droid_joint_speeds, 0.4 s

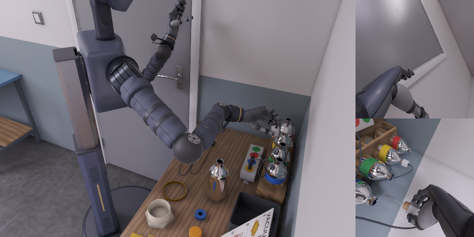R joints 36 67 -55 115 -16 -69 15, 574 -453 344, 41 -88 -25, 91 41 5, 28, tips 17 26 124, 21 68 126, 4 69 125, -12 63 121, -28 66 109. L joints 30 12 -40 133 -86 -56 142, 450 108 694, 69 -35 64, -2 -88 -47, 96, tips 15 12 123, 21 -106 124, 4 -106 125, -13 -107 122, -28 -104 102. Torso joints 796. Base. Camera -112 -1081 987, 33 75 -57, 92 -40 0

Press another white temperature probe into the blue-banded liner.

[0.02, 0.12, -0.06, -0.27, -0.03, 0.32, 0.15, 0.87, 0.000, 0.000, 0.000, 0.000, 0.000, 0.000, 0.000, 0.000, 0.000, 0.000, 0.000, 0.000, 0.000, 0.000, 0.000, 0.00, 0.00, 0.00, 0.00, 0.00, 0.00, 0.00, 0.00, 0.000, 0.000, 0.000, 0.000, 0.000, 0.000, 0.000, 0.000, 0.000, 0.000, 0.000, 0.000, 0.000, 0.000, 0.000, 0.000, 0.000, 0.000, 0.000]
